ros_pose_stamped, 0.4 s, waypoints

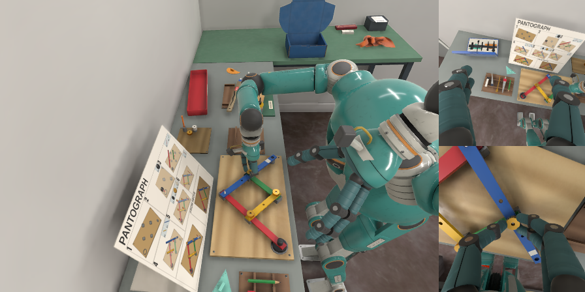R 426 -15 58, 0 0 -100, 23 -97 0, 15, tips 0 -16 145, 12 16 147, -12 15 146. L 378 376 435, 68 -2 -74, 3 -100 6, 126, tips 0 75 145, 12 -74 147, -12 -74 147. Base. Camera 505 652 809, 3 -73 -68, -100 2 -6
right_pose: {position: {x: 0.4255, y: -0.0149, z: 0.0577}, orientation: {x: -0.993, y: -0.118, z: 0.001, w: 0.000}}
right_gripper: {position: 0.0146}
right_thumb: {thumb_x: 0.0000, thumb_y: -0.0164, thumb_z: 0.1451}
right_index: {index_x: 0.0115, index_y: 0.0155, index_z: 0.1466}
right_middle: {middle_x: -0.0115, middle_y: 0.0151, middle_z: 0.1465}
left_pose: {position: {x: 0.3784, y: 0.3759, z: 0.4345}, orientation: {x: 0.931, y: 0.026, z: 0.363, w: 0.021}}
left_gripper: {position: 0.1261}
left_thumb: {thumb_x: 0.0000, thumb_y: 0.0751, thumb_z: 0.1454}
left_index: {index_x: 0.0115, index_y: -0.0741, index_z: 0.1465}
left_middle: {middle_x: -0.0115, middle_y: -0.0741, middle_z: 0.1465}
base: {forward: 0.0000, left: 0.0000, turn_left: 0.000}

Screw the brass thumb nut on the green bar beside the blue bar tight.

right_pose: {position: {x: 0.4259, y: -0.0146, z: 0.0586}, orientation: {x: -0.971, y: -0.237, z: 0.001, w: 0.000}}
right_gripper: {position: 0.0213}
right_thumb: {thumb_x: 0.0000, thumb_y: -0.0204, thumb_z: 0.1453}
right_index: {index_x: 0.0115, index_y: 0.0195, index_z: 0.1467}
right_middle: {middle_x: -0.0115, middle_y: 0.0187, middle_z: 0.1465}
left_pose: {position: {x: 0.3788, y: 0.3759, z: 0.4343}, orientation: {x: 0.933, y: 0.027, z: 0.359, w: 0.023}}
base: {forward: 0.0000, left: 0.0001, turn_left: 0.000}
